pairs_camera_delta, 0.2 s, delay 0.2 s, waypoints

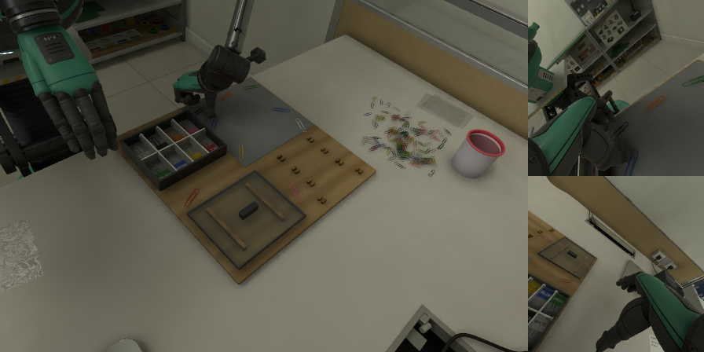R -260 -82 560, -13 64 75, 64 64 -43, 96, tips 15 -12 123, 21 106 124, 4 106 125, -13 107 122, -28 104 102. L -156 -160 896, -15 62 77, 69 62 -37, 17, tips 17 -24 107, 17 -69 108, 6 -44 74, -10 -40 66, -22 -40 59. Camera 609, 13 -64 -75

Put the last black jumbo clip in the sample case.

R: position x=+0 y=+0 z=+0 | L: position x=-3 y=+8 z=+9 grip=-11 thumb thumb_x=+1 thumb_y=-6 thumb_z=+0 index index_x=+1 index_y=+10 index_z=+0 middle middle_x=+0 middle_y=+0 middle_z=-1 ring ring_x=+0 ring_y=+0 ring_z=+0 little little_x=+0 little_y=+0 little_z=+0
